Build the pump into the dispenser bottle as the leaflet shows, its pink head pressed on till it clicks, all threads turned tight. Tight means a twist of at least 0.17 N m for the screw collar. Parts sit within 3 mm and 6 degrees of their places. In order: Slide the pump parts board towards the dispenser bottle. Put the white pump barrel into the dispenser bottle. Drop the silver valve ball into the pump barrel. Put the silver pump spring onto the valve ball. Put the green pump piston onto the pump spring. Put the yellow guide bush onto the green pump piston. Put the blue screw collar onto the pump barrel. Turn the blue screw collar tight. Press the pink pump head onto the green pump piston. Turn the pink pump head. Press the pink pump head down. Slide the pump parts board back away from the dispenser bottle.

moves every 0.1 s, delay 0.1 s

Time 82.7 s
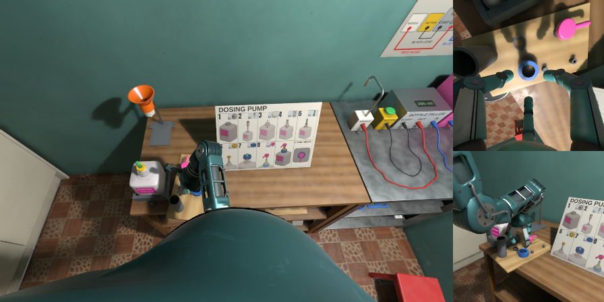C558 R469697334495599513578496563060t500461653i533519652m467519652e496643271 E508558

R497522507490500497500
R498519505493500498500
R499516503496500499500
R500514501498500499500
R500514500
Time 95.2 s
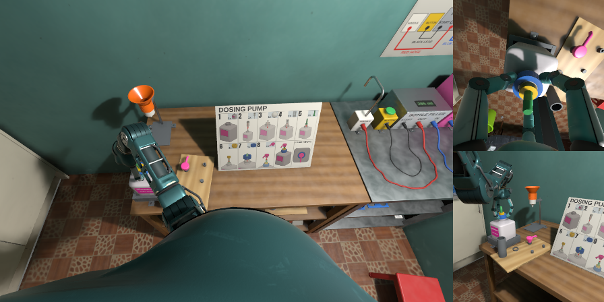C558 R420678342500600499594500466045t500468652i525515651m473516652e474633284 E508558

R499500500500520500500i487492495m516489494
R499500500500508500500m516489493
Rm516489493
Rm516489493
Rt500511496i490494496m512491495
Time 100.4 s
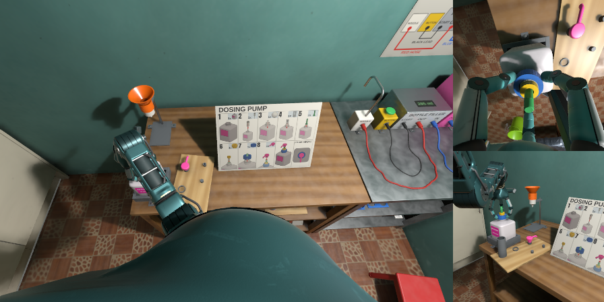C558 R420678342500600501581500441050t500466653i529517652m472516652e474635280 E508558

R501500501500455500500t500498500i502501500
R500500501500449500500m498501500
R500500500499447500500
R500499501499446500500
R500499501500446500500
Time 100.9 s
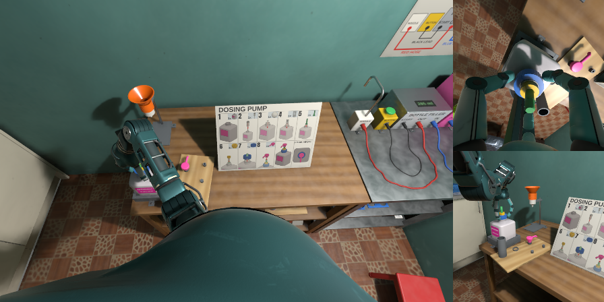C558 R420678342500600501599500513056t500464653i531518652m469518653e473630289 E508558

R500500501500446500500
R500500500500447500500
R499499500499448500500
R499499500499455500500
R499499500499465500500
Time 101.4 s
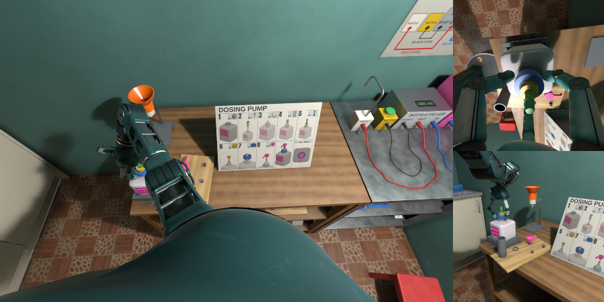C558 R420678342500600500548500588056t500464653i531518652m469518653e464614302 E508558

R500500499500480500500
R501499499500492500500
hold
R501500500
hold
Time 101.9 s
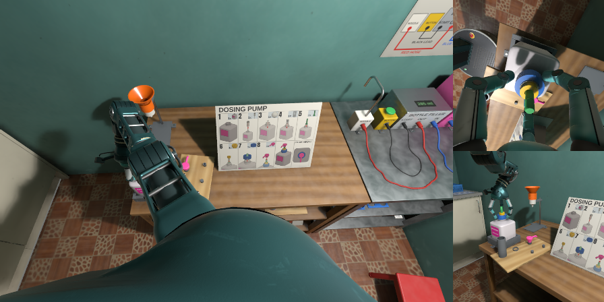C558 R420678342500600500516500599056t500464653i531518652m469518653e459605306 E508558

hold
R499501500501501500500t500503500i498499500m503499500
R499501501501502500500t500505500i496498500m504497500
R500501500500504500500t500505500
R500500501500507500500t500505500i496498500m504497500
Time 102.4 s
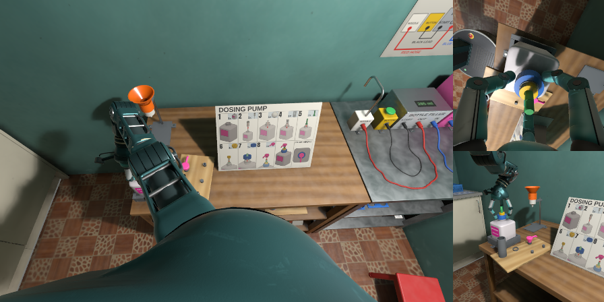C558 R420678342500600500517500598052t500466653i530517652m470517653e459605306 E508558

R500501501500520500500t500501499i499499499m502499499
R500500501500534500500t500506498i493496498m508495497
R500501500500546500500t500511496i487492495m515492494
R500500500500551500500t500514495i483490493m518490493
R500500499500553500500
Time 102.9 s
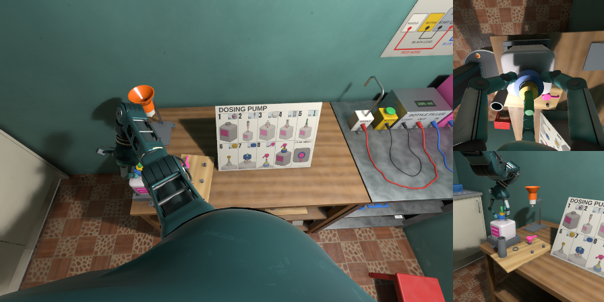C558 R420678342500600500557499582047t500469652i528516652m472516652e465616301 E508558

R501500499500554500500i484491494
R500500499501554500500
R500500499501554500500
R500500499501553501500
R500500500500552501500
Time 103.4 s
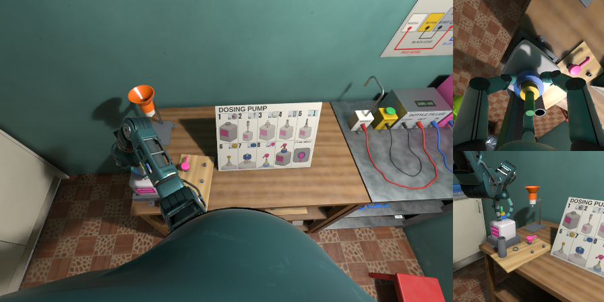C558 R420678342501600500600499501046t500470652i527516652m472516652e473630288 E508558

R500500500500545501500
R499500500501535500500
R499500499501520500500
R499500499500508500500
R500500500
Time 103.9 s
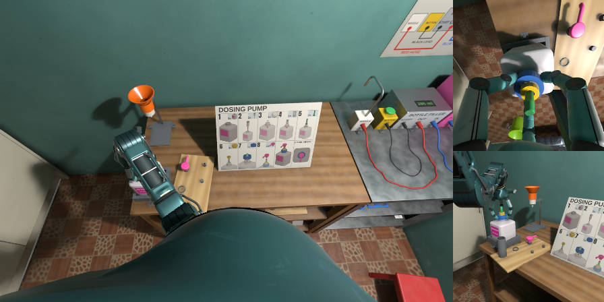C558 R420678342500600500578500438046t500469652i527516652m472516652e473635280 E508558

hold
hold
R500499499500499500500t500509497i488493495m513493495
R500498499500498500500t500503499i496498499m504497499
R500498499500496500500t500499500i501500500m499500500
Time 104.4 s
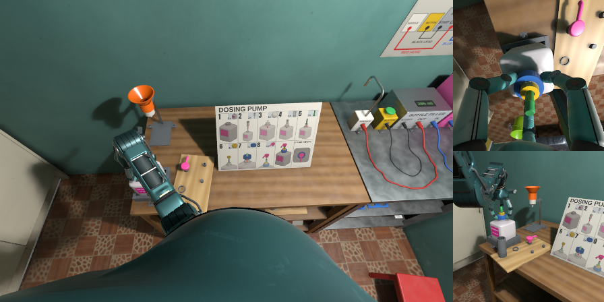C558 R420678342500600500578500437046t500469652i528516652m472516652e473634280 E508558

R501499499500493500500t500499500
R501499500500480500500t500498500i501501500m499501500
R501499500500466500500t500498500i502501500m498501500
R500500500500455500500t500498500i502501500
R500500500500449500500t500498500m498501500
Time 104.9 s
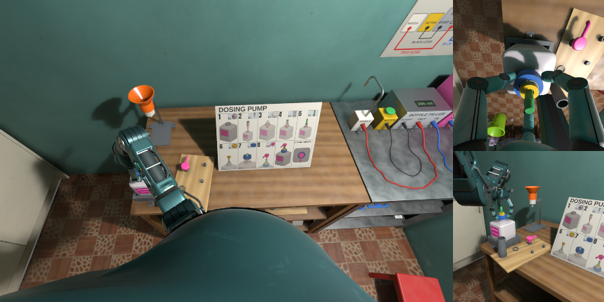C558 R420678342501600500595499468052t500466652i530517652m470517652e474634283 E508558

R500500501499446500500t500498500i501501500
R500500501499446501500t500498500
R500500501499446501500
R500500500500446500500
R500499501500446500500
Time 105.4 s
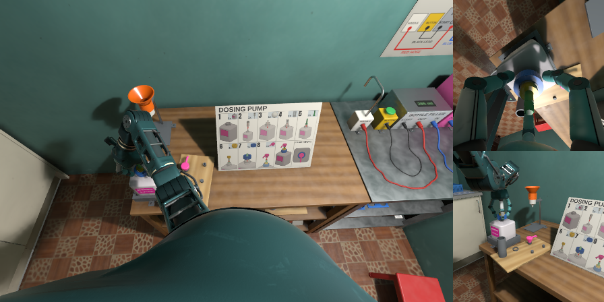C558 R420678342500600500582500558056t500463652i531518652m469518653e470624294 E508558

R499499500500448500500
R499499500499455500500
R499500499499465500500
R500499499500480500500
R501499499500492500500
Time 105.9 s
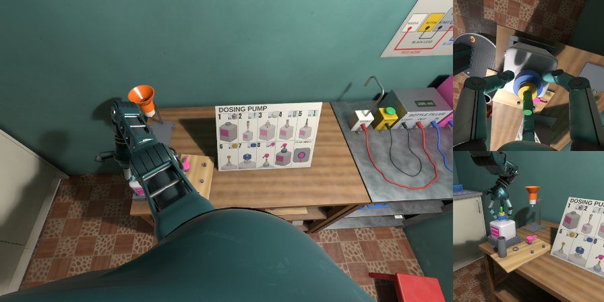C558 R420678342500600500518500598056t500463652i531518652m469518653e460606306 E508558

hold
hold
R500502501500501500500t500502500i498499500m503499500
R500502502500503500500t500505500i496498500m504497500
R500501502501504499500
